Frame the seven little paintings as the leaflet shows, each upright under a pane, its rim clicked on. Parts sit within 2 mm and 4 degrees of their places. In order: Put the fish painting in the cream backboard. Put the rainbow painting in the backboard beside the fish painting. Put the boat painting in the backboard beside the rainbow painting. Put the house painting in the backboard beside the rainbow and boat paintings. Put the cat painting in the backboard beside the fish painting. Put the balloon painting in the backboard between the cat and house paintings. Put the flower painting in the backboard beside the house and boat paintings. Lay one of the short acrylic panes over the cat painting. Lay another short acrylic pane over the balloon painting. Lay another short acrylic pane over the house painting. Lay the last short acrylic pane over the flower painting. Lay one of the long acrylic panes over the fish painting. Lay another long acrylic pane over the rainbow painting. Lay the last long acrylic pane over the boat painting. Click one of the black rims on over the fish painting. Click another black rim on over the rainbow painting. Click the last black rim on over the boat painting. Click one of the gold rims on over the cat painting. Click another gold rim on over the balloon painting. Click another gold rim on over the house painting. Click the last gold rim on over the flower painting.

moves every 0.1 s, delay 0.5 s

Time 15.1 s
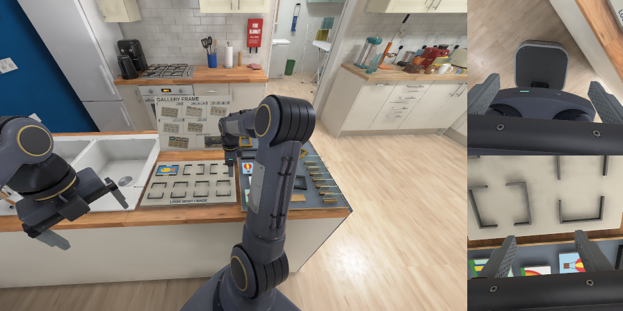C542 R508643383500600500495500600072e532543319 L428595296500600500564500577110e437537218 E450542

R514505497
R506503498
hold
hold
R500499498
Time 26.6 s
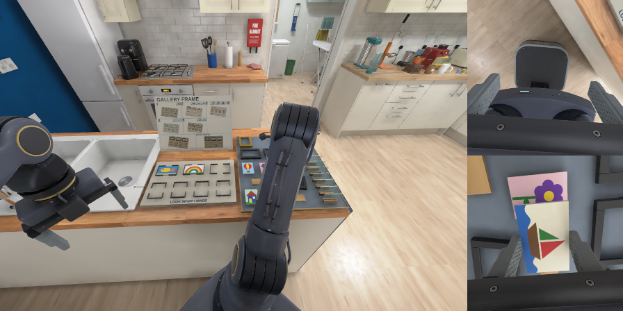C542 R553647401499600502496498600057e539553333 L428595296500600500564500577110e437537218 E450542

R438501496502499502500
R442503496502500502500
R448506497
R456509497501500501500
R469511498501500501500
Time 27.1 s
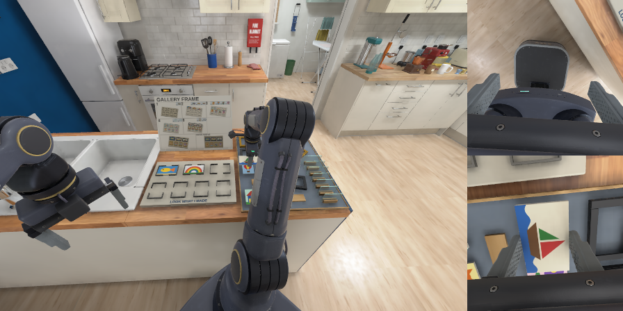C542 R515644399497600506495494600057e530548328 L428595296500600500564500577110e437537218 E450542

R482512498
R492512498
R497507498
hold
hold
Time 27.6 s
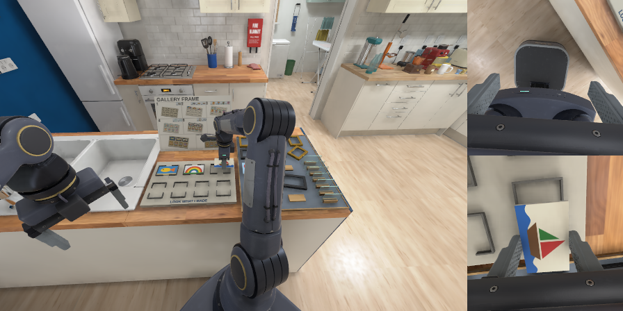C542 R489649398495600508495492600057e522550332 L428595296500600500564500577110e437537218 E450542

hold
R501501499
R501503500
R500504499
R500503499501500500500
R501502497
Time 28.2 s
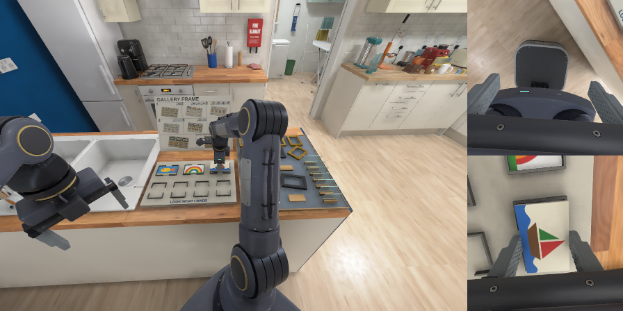C542 R487652397494600508495492600057e521551334 L428595296500600500564500577110e437537218 E450542

R502500497500500500500
R502501498498500499500
R501502498496500498500
R500504499495500497500
R500505499495500496510
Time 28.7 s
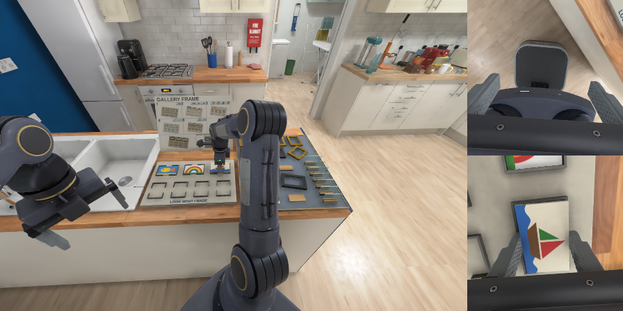C542 R487655398494599509495491599057e520552335 L428595296500600500564500577110e437537218 E450542

R500503499497500497500
R500501499
hold
R500499498500500500500
hold
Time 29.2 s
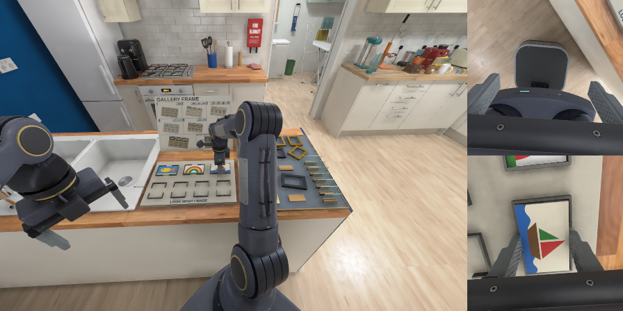C542 R488656397498600503495497600057e519553337 L428595296500600500564500577110e437537218 E450542

hold
R500499499
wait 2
R501489498
R503478495500503500503
R510476487500514500500
R520481477500525500500
R527485470500532500500
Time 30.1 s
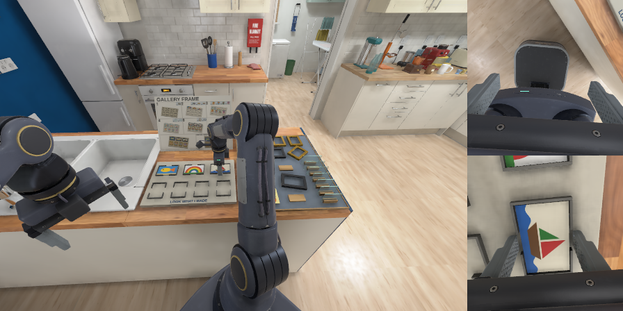C542 R488657397500600500495500600067e517555339 L428595296500600500564500577110e437537218 E450542

R530488466500536500500
R531492464500538500500
R531494464499538500500
R531495465499538500500
R530496466500538500500
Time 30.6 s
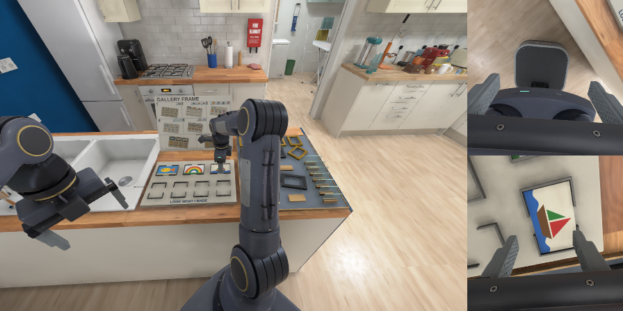C542 R492649392500600500515500599067e521549331 L428595296500600500564500577110e437537218 E450542

R528498467500536500500
R527499468499534500500
R523500473499528500500
R518502480500522500500
R512505485500516500500
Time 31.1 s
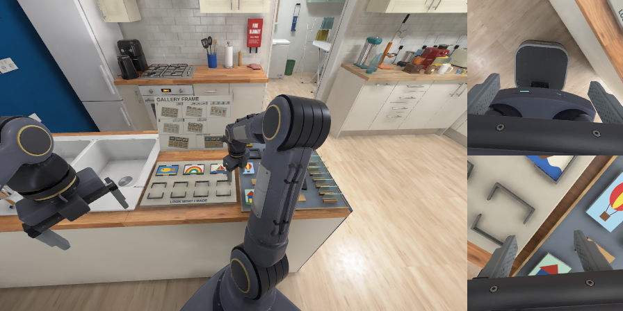C542 R511645372500600501580500560070e535540311 L428595296500600500564500577110e437537218 E450542

R508506490499509500500
R504504495500504500500
R501501498
hold
hold
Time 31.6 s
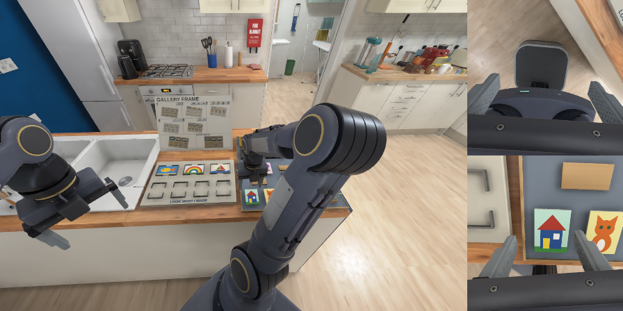C542 R523645359500600501600500510070e543538299 L428595296500600500564500577110e437537218 E450542

R500505499
R500512499
R500516499500499500500
R500518499
R500516499
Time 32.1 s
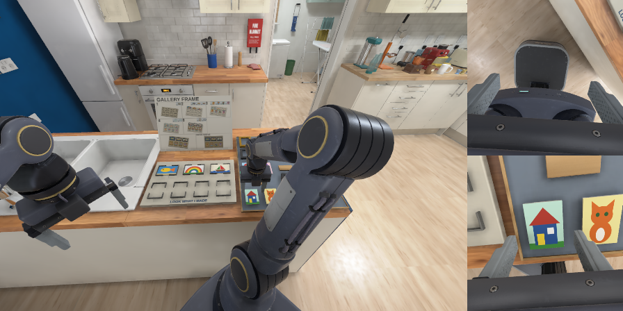C542 R524647357500600501600500504070e543538299 L428595296500600500564500577110e437537218 E450542

R500512499
R500507499
R500504499500500500478
R500502499
hold
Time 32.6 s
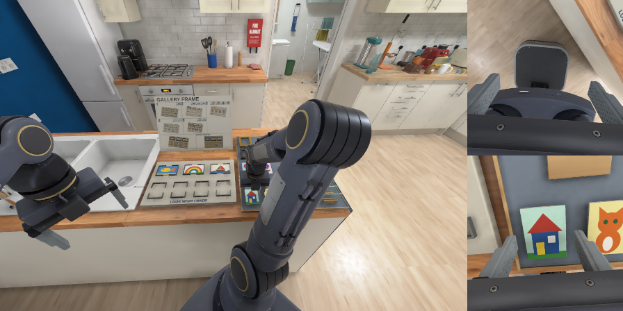C542 R524656357500600500600500505070e538539306 L428595296500600500564500577110e437537218 E450542

hold
hold
hold
R500497498
R497491499500500500490
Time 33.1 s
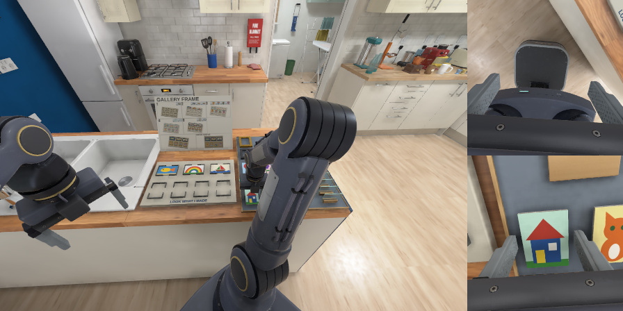C542 R524658357500600500600500505056e537539309 L428595296500600500564500577110e437537218 E450542

R492484500
R479480503501500501500
R466480505501500502500
R453483507501500502500
R444487509502500503500
R441492509502499503500
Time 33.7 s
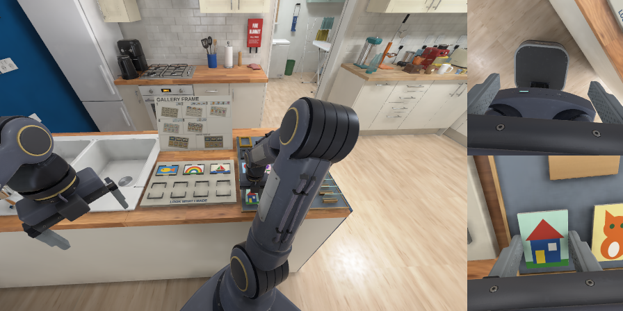C542 R523656357500600500600500505055e538539306 L428595296500600500564500577110e437537218 E450542

R440495509502499503500
R444498508502500504500
R450501507502500504500
R457505506502500503500
R468509505
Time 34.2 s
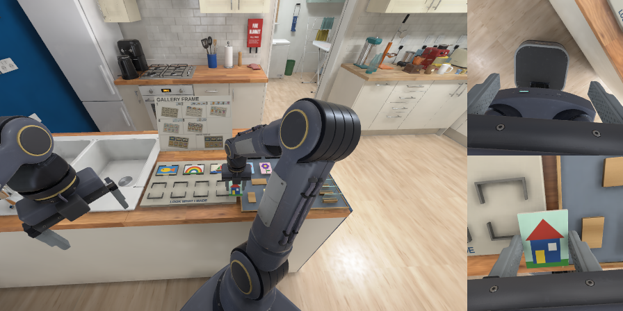C542 R500647362496600503600504505055e534540310 L428595296500600500564500577110e437537218 E450542

R481511502
R492511500501500501500
R498506499
hold
hold
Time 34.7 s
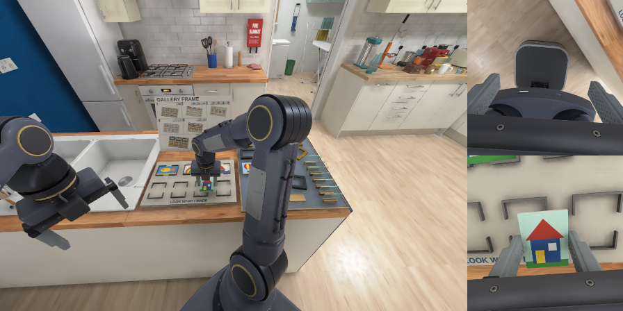C542 R472648366492600505600508506055e521543321 L428595296500600500564500577110e437537218 E450542

R500501500
R500504500500499500500
R500505500
R501503499
R502501498
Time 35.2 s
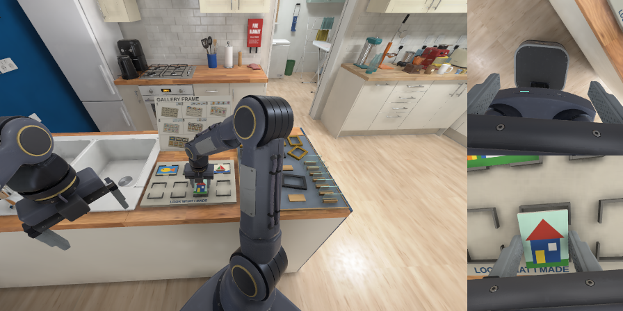C542 R468652366491599506599509506055e519544322 L428595296500600500564500577110e437537218 E450542

R502501497
R501502498499500498500
R500503499498500496500
R500504499497501494500
R500504499496501494510
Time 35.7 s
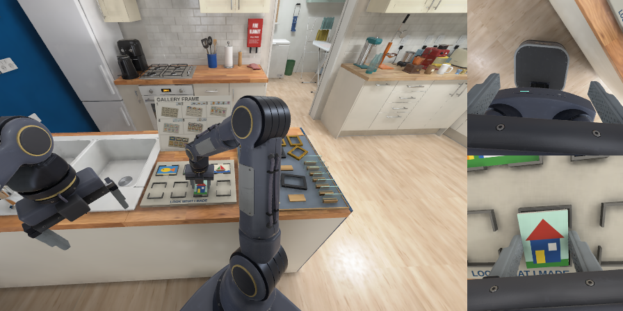C542 R468654367491599506599509507055e518544324 L428595296500600500564500577110e437537218 E450542

R500503499497500496500
R500502499
hold
hold
hold
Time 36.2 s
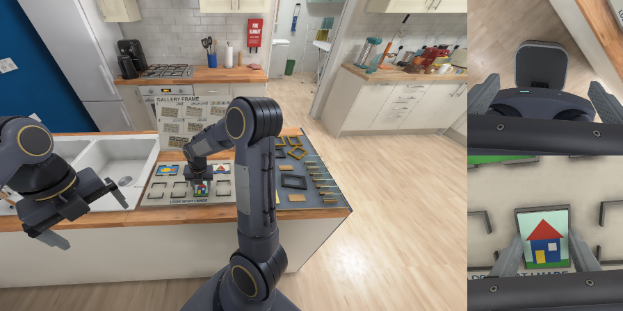C542 R469657367498600502600501505055e514546326 L428595296500600500564500577110e437537218 E450542

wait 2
R501488499
R505477498500500500505
R521475496
R540478495
R555484493
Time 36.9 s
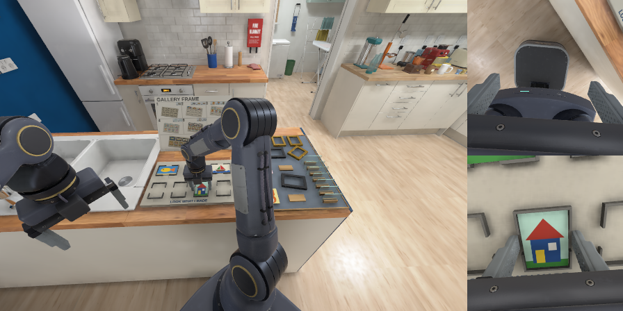C542 R469657367500600501600500506065e512547327 L428595296500600500564500577110e437537218 E450542

R563488492
R565492491
R565494491
R565496491
R564498492
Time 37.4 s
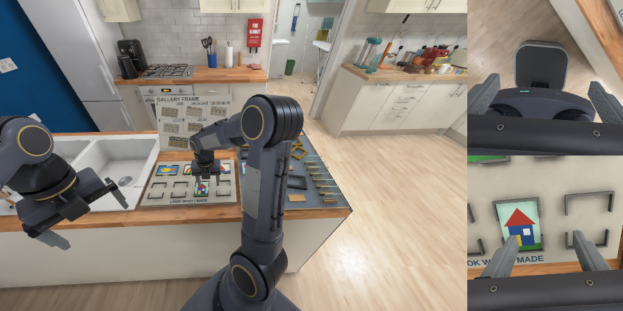C542 R484646365500600501600500506070e527541317 L428595296500600500564500577110e437537218 E450542

R563500492
R557501492500501499500
R550502493
R539503495
R526505497
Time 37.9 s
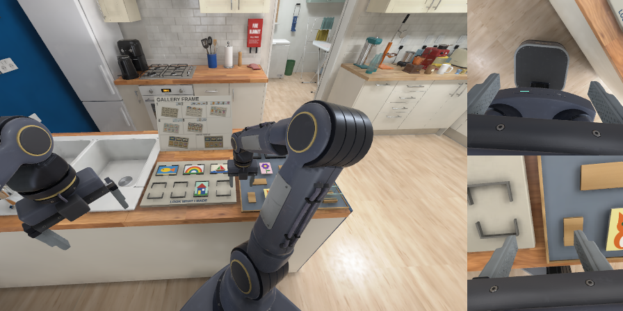C542 R516644362499600501600501506070e540539304 L428595296500600500564500577110e437537218 E450542

R515507497
R508505498
hold
hold
hold
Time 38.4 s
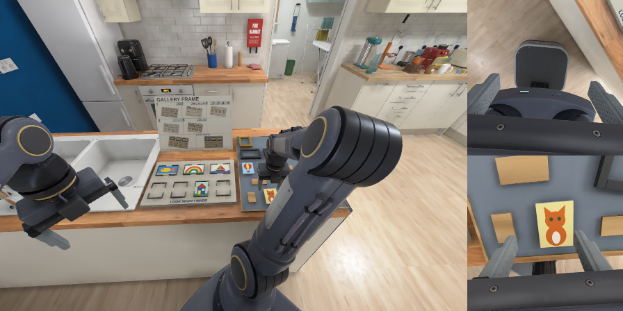C542 R543645359499600500600500505070e543538297 L428595296500600500564500577110e437537218 E450542

R499505499
R499512498
R500516498
R501517499500500500500
R500516499
R500513498
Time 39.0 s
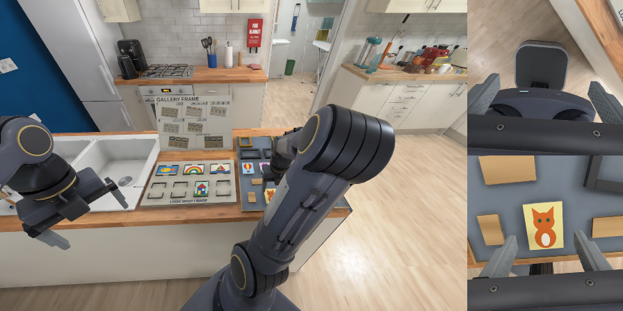C542 R546647358500600500600500505070e542538298 L428595296500600500564500577110e437537218 E450542

R500508498
R500504499500500500478
hold
hold
hold
